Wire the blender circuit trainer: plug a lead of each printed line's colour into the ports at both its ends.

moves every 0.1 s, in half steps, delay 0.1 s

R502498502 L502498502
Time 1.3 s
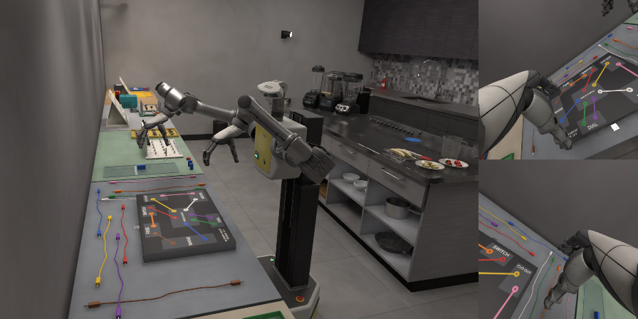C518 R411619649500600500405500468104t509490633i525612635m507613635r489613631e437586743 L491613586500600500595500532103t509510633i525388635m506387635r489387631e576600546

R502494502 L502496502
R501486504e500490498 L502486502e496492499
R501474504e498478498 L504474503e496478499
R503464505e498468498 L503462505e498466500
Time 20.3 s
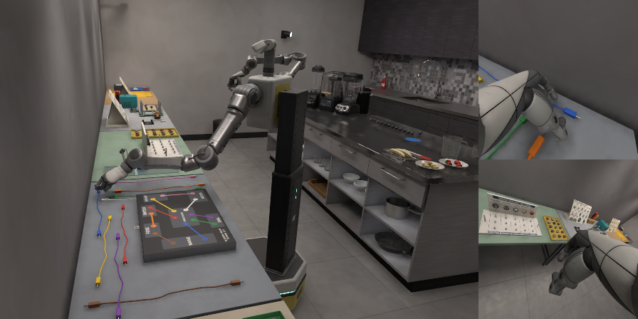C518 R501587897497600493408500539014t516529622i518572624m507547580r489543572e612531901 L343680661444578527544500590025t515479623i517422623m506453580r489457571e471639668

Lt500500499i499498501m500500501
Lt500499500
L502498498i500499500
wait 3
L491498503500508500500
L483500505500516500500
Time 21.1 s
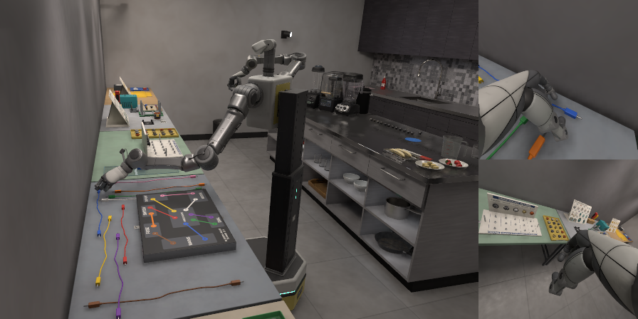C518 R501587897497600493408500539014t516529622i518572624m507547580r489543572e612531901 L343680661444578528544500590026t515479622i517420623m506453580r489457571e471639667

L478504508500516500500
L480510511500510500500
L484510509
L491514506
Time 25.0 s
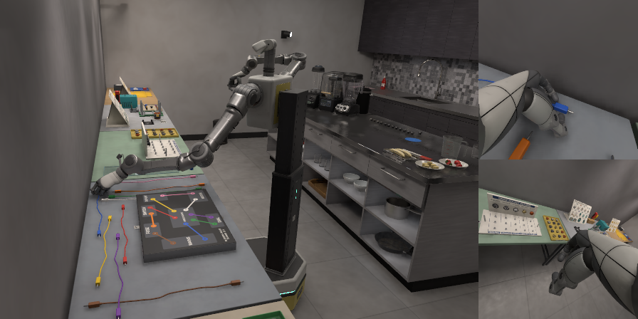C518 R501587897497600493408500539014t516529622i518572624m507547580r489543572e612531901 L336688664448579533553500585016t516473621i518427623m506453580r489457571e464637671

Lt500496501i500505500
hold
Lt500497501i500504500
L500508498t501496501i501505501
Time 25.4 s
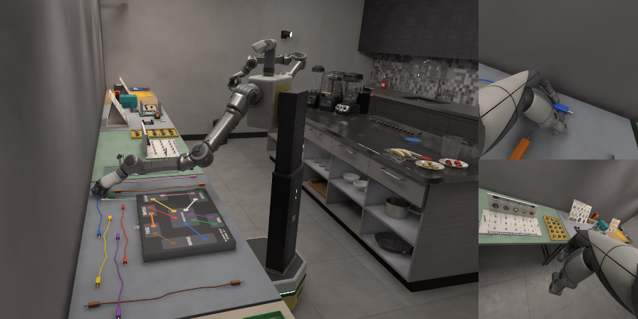C518 R501587897497600493408500539014t516529622i518572624m507547580r489543572e612531901 L337688664448579533553500585010t517469622i518432623m507453580r489457571e464637672

Li501505500
Lt501496501i501505500
Lt501494499i501507497
Lt502481494i503519490m500500497r500499498
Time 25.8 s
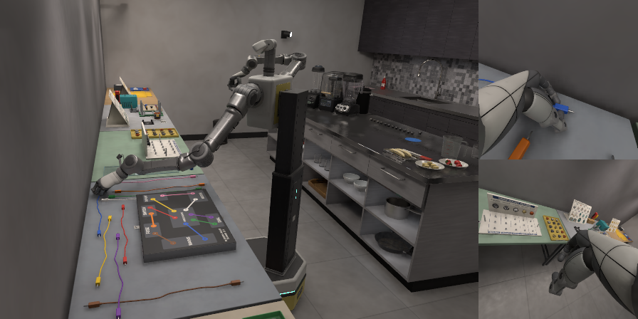C518 R501587897497600493408500539014t516529622i518572624m507547580r489543572e612531901 L336688664448579533553500585005t517466622i519436624m507453580r489457571e464637672

Lt503470486i506528480r500500497
Lt504467484i505529479m500500496r500500497
L503506496t504468484m500500497r500500497
Lt504469485m500500497r500500497
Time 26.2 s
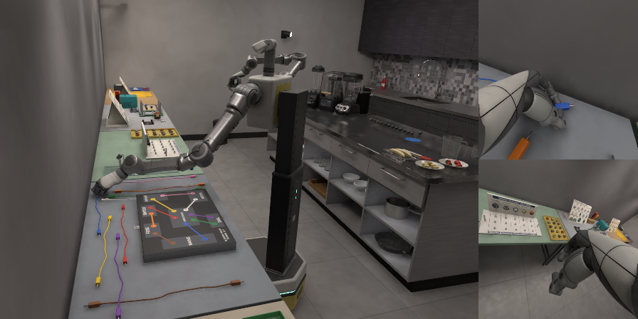C518 R501587897497600493408500539014t516529622i518572624m507547580r489543572e612531901 L336688665448579533553500585000t518462621i520440622m507453577r489457568e464637672

Lt503469485i506529479m500500497r500500497
Lt503469485m500500497r500499497
Lt504469485m500500497r500499497
Lt504469484m500500497r500499497
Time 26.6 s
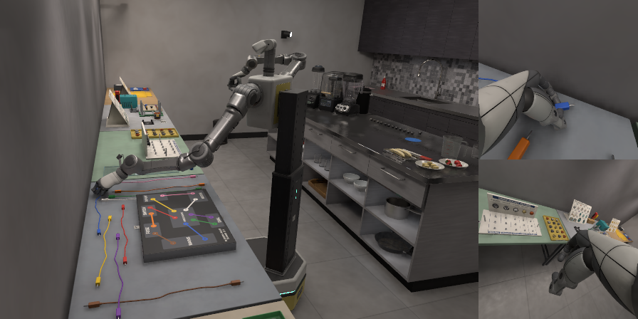C518 R501587897497600493408500539014t516529622i518572624m507547580r489543572e612531901 L336688665448579533553500585000t518462621i520439623m507453572r489456564e464637672

Lt504469484m500500497r500499497
L503502496t504469484m500499497
L507484493t504469484r500499499
L510460488498502498500t504469484m500499498r500499499
L513436486495512493500t503471486i506528481m500499499
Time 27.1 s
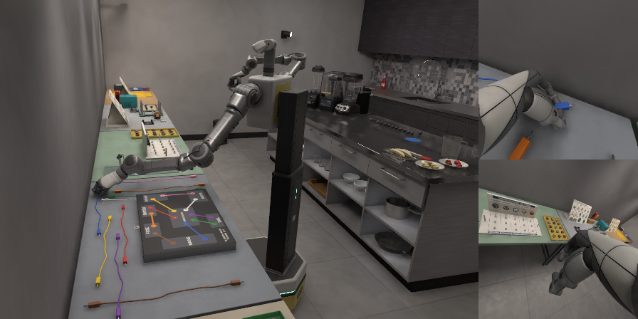C518 R501587897497600493408500539014t516529622i518572624m507547580r489543572e612531901 L337688664448579532553500585000t518462621i519439623m507452569r489455561e465637671

L515426486488526486500t503476489i505524485m500499499r500499499
L514426488480540478500t503473487i506526482
L512432490474548473500t504470484i507529479
L512440492470550472500t504468483i507530478
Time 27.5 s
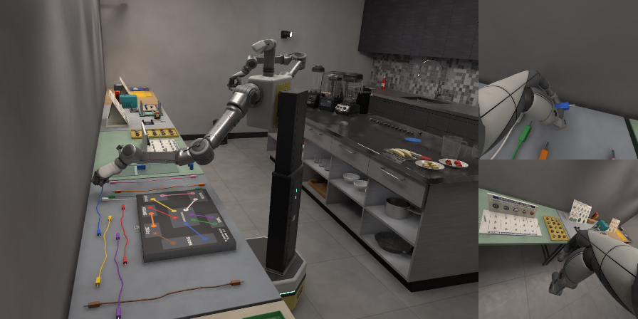C518 R501587897497600493408500539014t516529622i518572624m507547580r489543572e612531901 L340674661461586533566502575001t518462622i519439623m507451568r489453560e465626657

L512444492466552476500t504468483
L512448492465552479500t504469484
L514452492464550483500t504469484
L517460495462550487500t504469484
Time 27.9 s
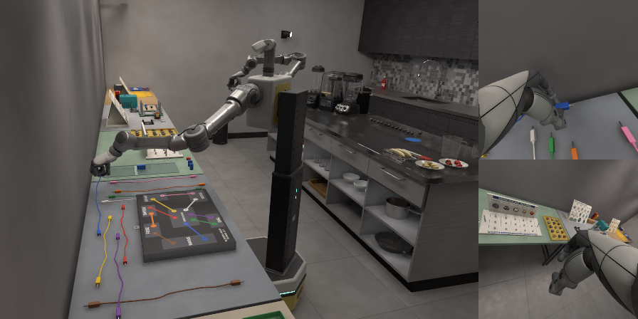C518 R501587897497600493408500539014t516529622i518572624m507547580r489543572e612531901 L343664659487597520589503545000t518462621i519439623m507451567r489453560e460607648

L523470496461550491500t504469484e494440479
L525482494460550495500t504469484
L528492493462548497500t503472486i506528481
L530498493461548501500t503473486i506527481
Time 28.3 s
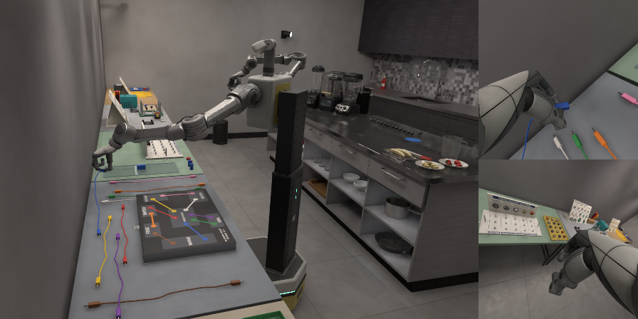C518 R501587897497600493408500539014t516529622i518572624m507547580r489543572e612531901 L347658657497600493599504509000t518462622i519439623m507451567r489453560e460594642

L532498494462548505500t502478490i505523486m500500499r500499499
L534500494464548510500t501483493i503518490m500499498
L534500492463548512500t501484494i503516491m500500499
L536500490465548516500t502481492i504519489
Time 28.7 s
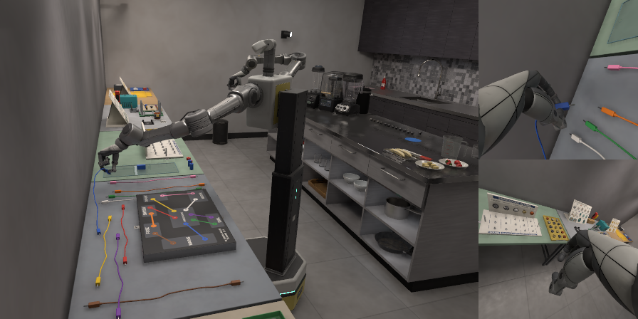C518 R501587897497600493408500539014t516529622i518572624m507547580r489543572e612531901 L353657654486594468596505473001t518462622i519439623m507451567r489452559e465588637

L538500491466548520500t502477490i503522486m500501501r500501501
L541504489469548523500t503474488i504525483
L541504485473548526500t503471485i506527480
L537504484475544526500t504468483i507530477m500500501
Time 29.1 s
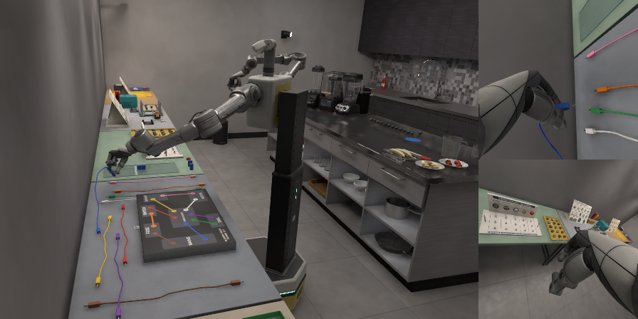C518 R501587897497600493408500539014t516529622i518572624m507547580r489543572e612531901 L359657652460580455580506440001t518462622i519439623m507451567r489453560e476588631

L533504484479538525500t504468483
L525504486486530522500t504468484i507530478
L516502489491520515500t504469484
L509500496497510508500t504469483
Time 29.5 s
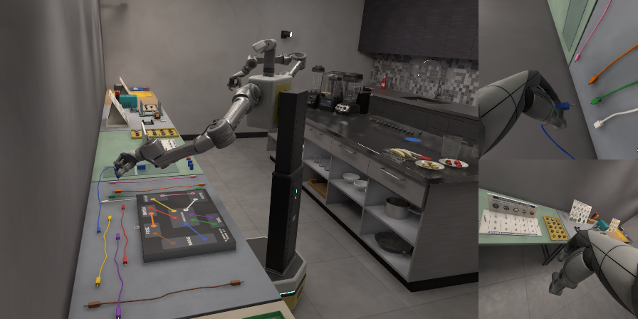C518 R501587897497600493408500539014t516529622i518572624m507547580r489543572e612531901 L365658649434563459556507418000t518462622i519439623m507451568r489453560e492601629

Lt504469483
L502498500500500502500t504469483
Lt504469483
Lt504469483
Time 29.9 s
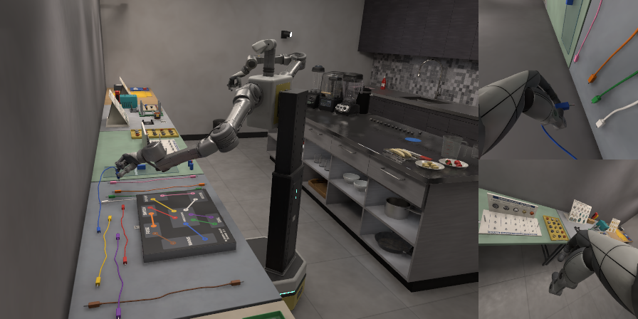C518 R501587897497600493408500539014t516529622i518572624m507547580r489543572e612531901 L366658649431561461554507416000t518462622i519439623m507452568r489453560e493602629

Lt504469483
Lt504469483
Lt504469483
L500498502t504469483
Lt503469483
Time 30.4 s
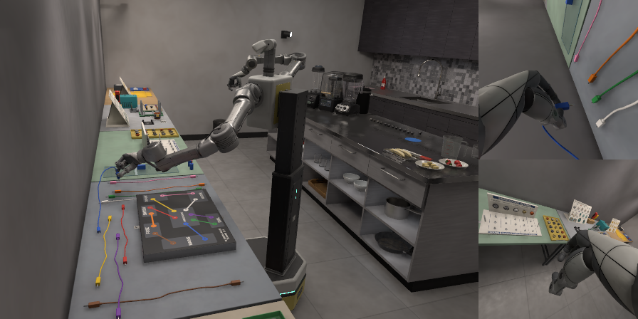C518 R501587897497600493408500539014t516529622i518572624m507547580r489543572e612531901 L365658649431561461554507416000t518462622i519439623m507451568r489453560e493602629

Lt503469483
Lt503469483i507530477
Lt503469483
Lt503469483 B500500501
Lt504469483 B497501507
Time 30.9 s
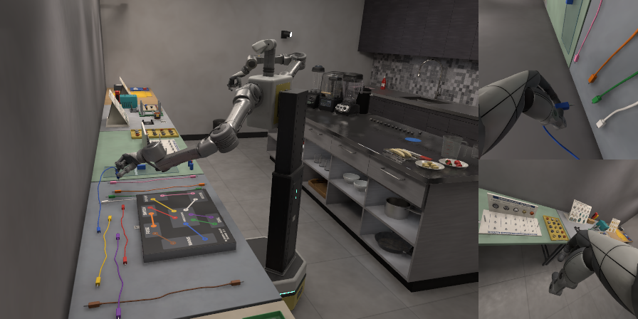C518 R501587897497600493408500539014t516529622i518572624m507547580r489543572e612531901 L365658649431561460554507416000t518461622i519439623m507451568r489453560e493602629

Lt504469483 B491503520
Lt504469483 B485505535
Lt503473487i506527482m500500499 B480506548
Lt502478490i505523486m500499498r500499499 B475507559
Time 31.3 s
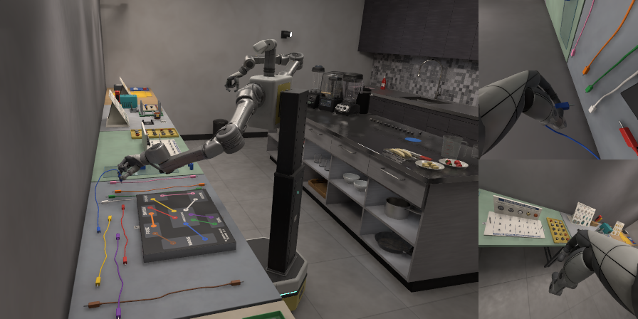C518 R495588892498600493406500534014t516529622i518572624m507547580r489543572e607531901 L374658637433561456559506419000t518461622i519439623m507451568r489453560e503602623

Lt501484493i503518490r500499498 B471508567
Lt501486495i503515492r500499499 B468509573
Lt501486495m500500501 B467509576
Lt501486495r500500501 B468508574
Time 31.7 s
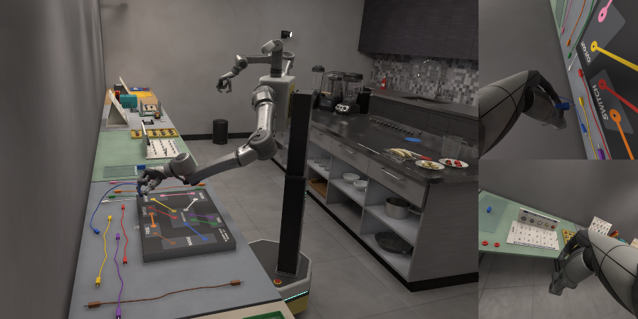C518 R481587868499600493401500515014t516529622i518572624m507547580r489543572e588531899 L410658595443561445573507432001t518462622i521439623m507451566r489453559e540602607

Lt501486494 B470508570
Lt501486494 B474508563
Lt501486494 B478507553
Lt501486495r500501501 B483505540
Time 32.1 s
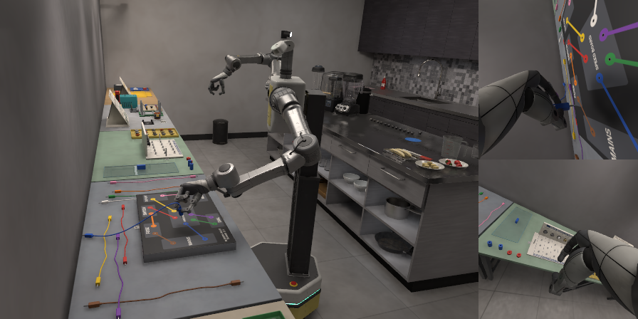C518 R471587841500600493400500494014t516529622i518572624m507547580r489543572e568531894 L458658559455561434585507448001t518462622i520439623m507451567r489453559e582602597

Lt501485495 B489503527
Lt502485495m500501501 B495501513
Lt502485494
Lt502485494
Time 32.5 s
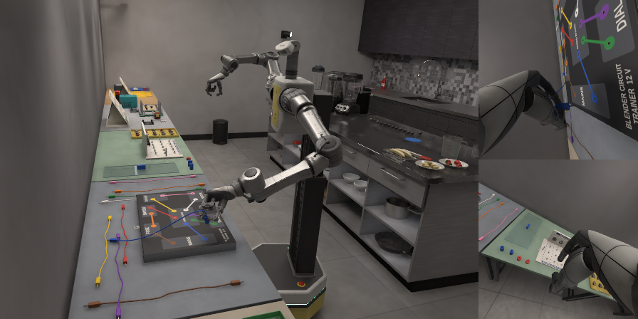C518 R468587829501600493401500486014t516529622i518572624m507547580r489543572e560531890 L480658547461561431589507456001t518462622i520439623m507451567r489454560e600602596

Lt502485494
Lt502485494
Lt502485494
hold
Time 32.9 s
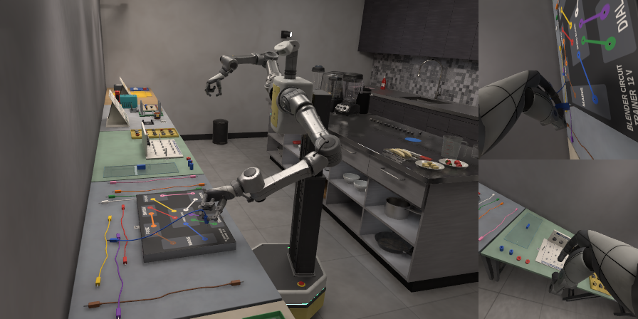C518 R468587829501600493401500486014t516529622i518572624m507547580r489543572e561531890 L479658547461561431590507456001t518462622i520439623m507452568r489454560e600602596

hold
hold
L495518503
L493536505
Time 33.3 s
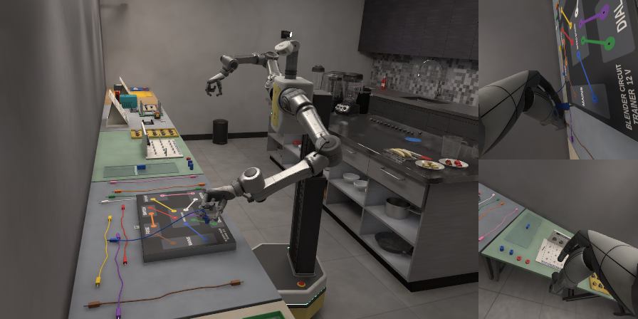C518 R468587829501600493401500486014t516529622i518572624m507547580r489543572e561531890 L480658547461561431589507456001t518462622i520439623m507452568r489454560e600602596

L495542505
L499536504
L502526502
L504514501
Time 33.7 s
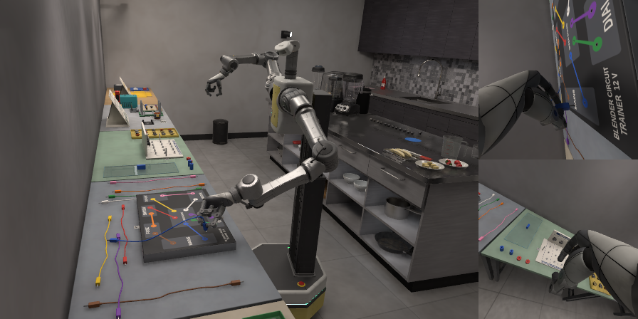C518 R468587829501600493401500486014t516529622i518572624m507547580r489543572e561531890 L478666548461561431590507456001t518462622i520439623m507452568r489454560e597610599

L504506501
hold
hold
hold
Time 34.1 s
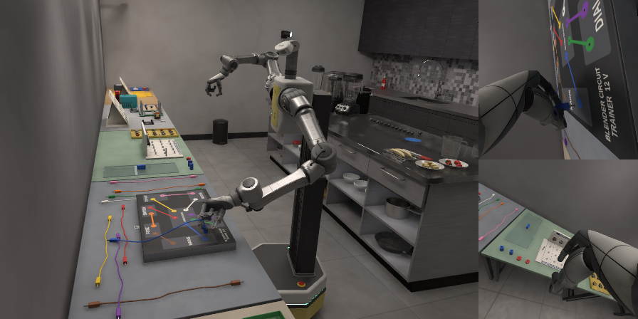C518 R468587829501600493401500486014t516529622i518572624m507547580r489543572e561531890 L478668548461561431589507456001t518462622i520439623m507452568r489454560e597612600

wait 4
L502496502499500508500
L504496503498500514500
L505498505495500517500t503484494i502516491
L505498505495500515500
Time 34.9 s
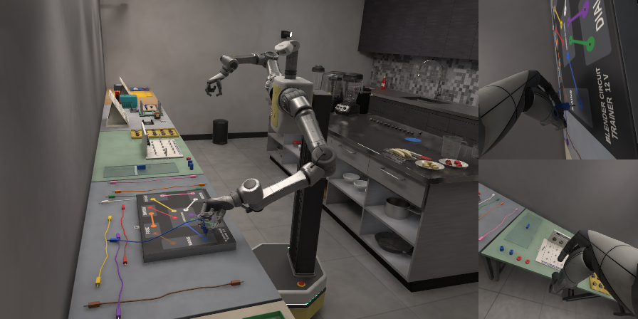C518 R468587829501600493401500486014t516529622i518572624m507547580r489543572e561531890 L478668548458558430589511456001t518462622i520439623m507452568r489454560e598617603

L505500505496500509500t503482492i502518489
Lt503485494i502515492
hold
hold
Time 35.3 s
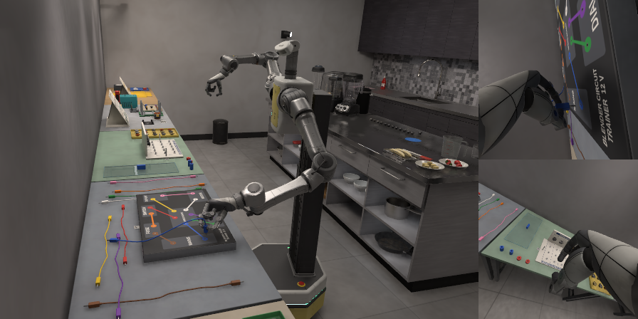C518 R468587829501600493401500486014t516529622i518572624m507547580r489543572e561531890 L479668549454553429588516455001t518462622i523439623m507452568r489454560e599625608

Li495515491
hold
Lt505485494
Lt505485494i498515491
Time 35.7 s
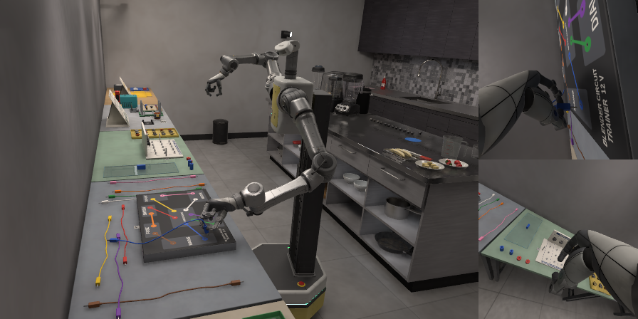C518 R468587829501600493401500486014t516529622i518572624m507547580r489543572e561531890 L479668549454553429588516455000t518462622i524440623m507452568r489454560e599625608

Lt505485494
Lt505485494i500515492
Lt505485494i502514493
Lt505485494
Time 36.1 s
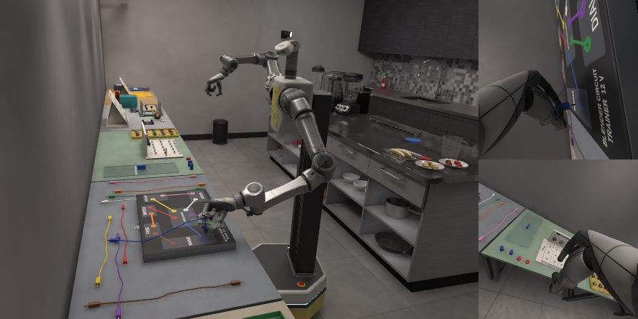C518 R468587829501600493401500486014t516529622i518572624m507547580r489543572e561531890 L479668549454553429588516455001t518462622i519439623m507452568r489454560e599625608

Lt505485494
Lt505485494i501515492
L500500500504500503500t506485494
L500504498509500508500t505485494
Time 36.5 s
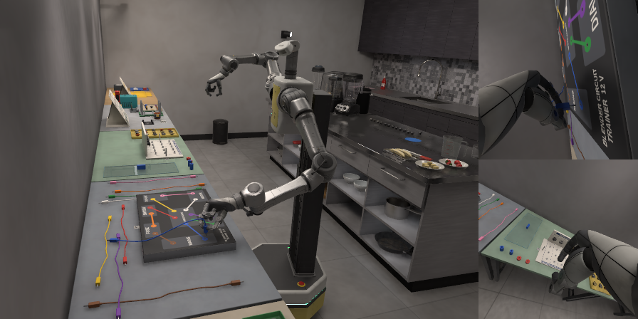C518 R468587829501600493401500486014t516529622i518572624m507547580r489543572e561531890 L479668549454553429588516455001t518462622i521439623m507452568r489454560e599625608

L500508498511500508500t506485494i503514492
L502508498t506485494
L502506500t505485494
L502506500t506485494
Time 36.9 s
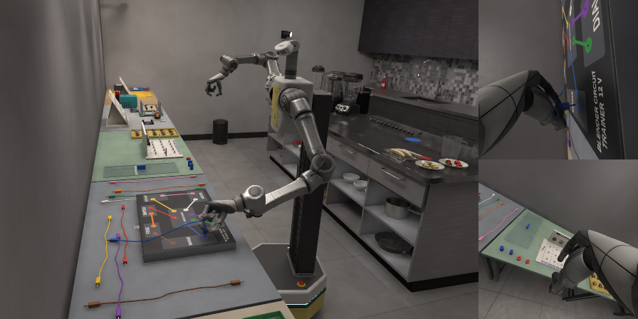C518 R468587829501600493401500486014t516529622i518572624m507547580r489543572e561531890 L478670548452555432587522457001t518462622i520439623m507452568r489454560e598627609

L502506500t506485494
L502506500t506485494
L502504502t506485494
L502504502t506483494i502516491
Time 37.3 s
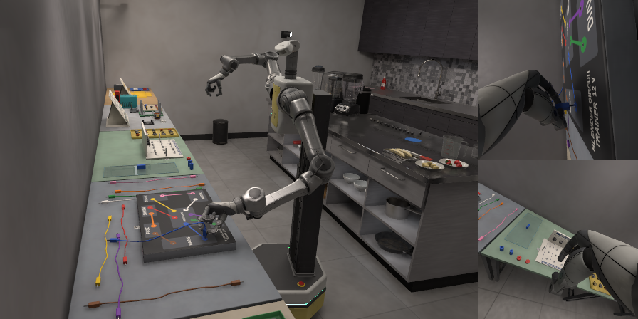C518 R468587829501600493401500486014t516529622i518572624m507547580r489543572e561531890 L478671548452555432587522456001t518462621i521439623m507452568r489454560e598628610

L502506500t506480492i502519489
L502506500t507477490i504522487
Lt507473487i506524484
Lt507471485i506527481
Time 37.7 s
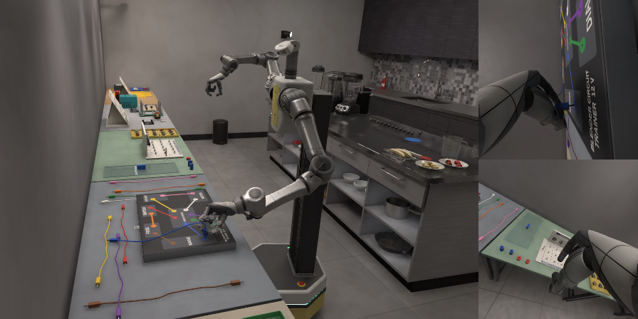C518 R468587830501600493401500486014t516529622i518572624m507547580r489543572e561531890 L478671548452555432587522456001t518462622i520439623m507452568r489454560e597628610

Lt508468483i507529479
L502500500
L502494500
L502490502495500503500
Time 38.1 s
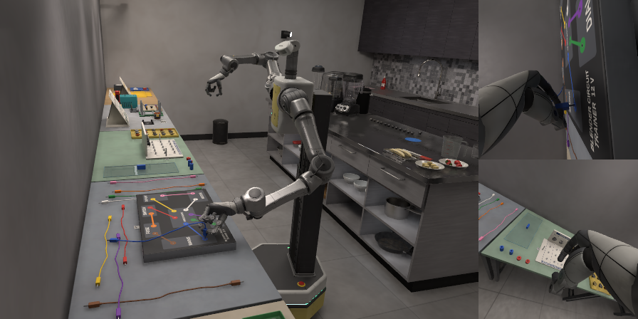C518 R468587830501600493401500486014t516529622i518572624m507547580r489543572e561532890 L479671548452555432587522456000t518462621i519439623m507452568r489454560e598628610

L504490503483500505500t507472486i506526482m500499499r500499499
L505494505479500506500t507477490i505522487
L504500503485500503500t506482493i503517491m500499498r500499498
L502504500t506485495i503514493m500500499r500500499
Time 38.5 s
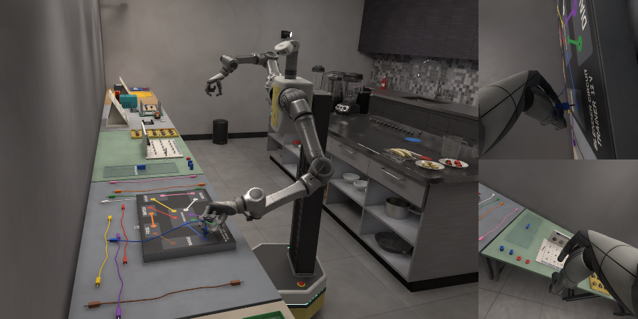C518 R468587829501600493401500486014t516529622i518572624m507547580r489543572e561531890 L479670549450547427587520454001t518462622i519439623m507451567r489453559e598634616

L502506500t506485494
L502506500t506485494i501515491m500501501r500500501
L502506500t506485494
L502508500t507482492i501519488
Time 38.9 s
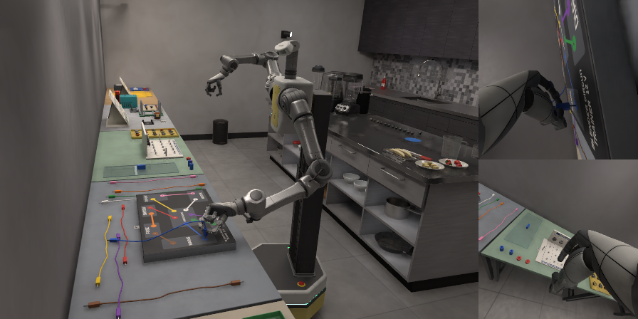C518 R468587829501600493401500486014t516529622i518572624m507547580r489543572e561531890 L479671549450546426587519454001t518462622i522439624m507451566r489453559e597635617

L502510500t507478490i501521486m500500501r500501501
Lt508475488i503524484
L502502500t507478490i504520488
Lt508475489i505523486
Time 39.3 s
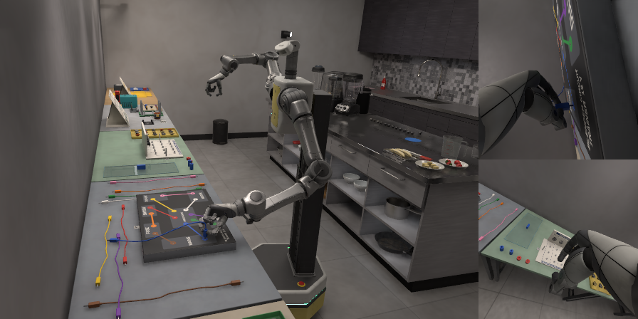C518 R468587829501600493401500486014t516529622i518572624m507547580r489543572e561531890 L479672549451546426587519454001t518462622i520439623m507451568r489453560e597636617

Lt508472486i506525483
Lt508469484i507528480
L500504500t508468483i507529479
L500512498t508468483
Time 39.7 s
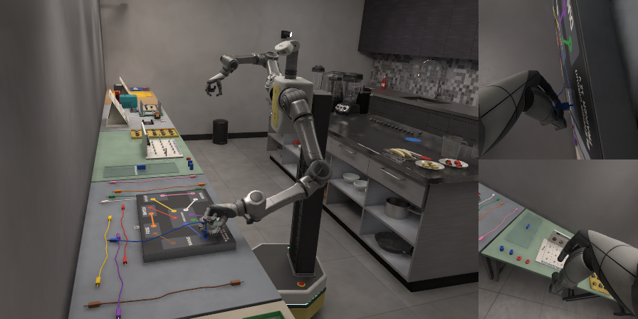C518 R468587829501600493401500486014t516529622i518572624m507547580r489543572e561531890 L479672549451546426587519454000t518462622i519439623m507451568r489454560e597636617

L501518496t508468483
L501518496
L503520496
L503522494
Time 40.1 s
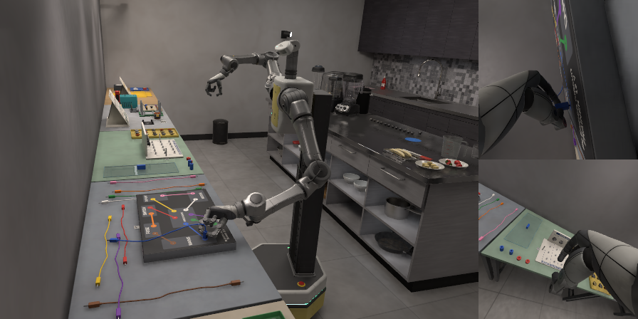C518 R468587830501600493401500486014t516529622i518572624m507547580r489543572e561531890 L479675548450545426587519454000t518462622i519439623m507451568r489454560e595637618

L503520494
L503520494t504469484i507530478
Lt504469484
Lt504469484
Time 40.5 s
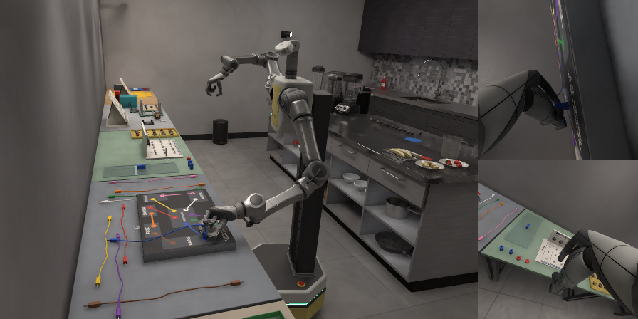C518 R468588830501600493401500486014t516529622i518572624m507547580r489543572e561531890 L479675548450545426586519454000t518462621i519439623m507451568r489454560e594638618

Lt504469484
L503516496t504469484
L502506498t504469484
L504498501t504469484
L504494503t504469484
Lt504469483
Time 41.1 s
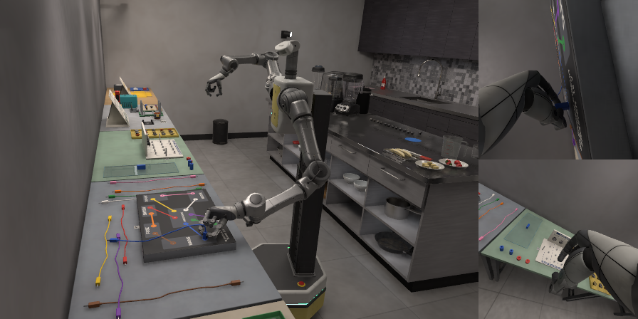C518 R468588830501600493401500486014t516529622i518572624m507547580r489543572e561532890 L479675548451546426587519454000t518462621i519439623m507451568r489454560e595637618

L502498502t504469483
L502500502t504469483
Lt504468483
Lt504469483
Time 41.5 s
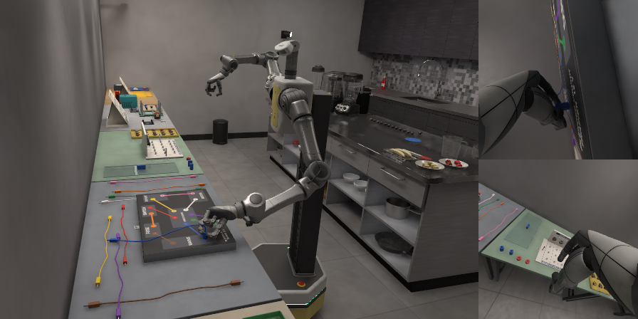C518 R468587829501600493401500486014t516529622i518572624m507547580r489543572e561531890 L479675548451546426587519454000t518462622i519439623m507451568r489454560e596637618

Lt504469483
Lt504469483
Lt502482492i504518489
Lt500498499i500502499
Lt500501500i500499500
hold
